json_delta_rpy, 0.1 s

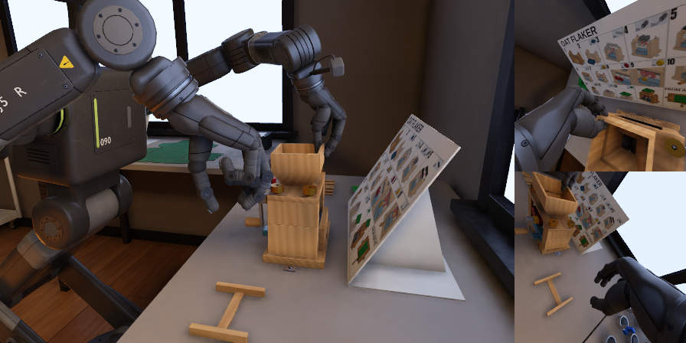R 495 -317 223, 0 0 -100, 84 54 0, 27, tips 15 26 125, 24 68 126, 6 68 125, -10 40 66, -21 39 60. L 583 46 212, -18 -6 -98, -70 -70 17, 0, tips 15 -39 124, 24 -54 125, 7 -54 125, -10 -43 56, -22 -42 51. Base. Camera 640 -703 377, -26 93 -28, 97 26 -2

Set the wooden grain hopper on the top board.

{"left": {"position": {"x": -0.2, "y": 0.3, "z": -0.9}}}
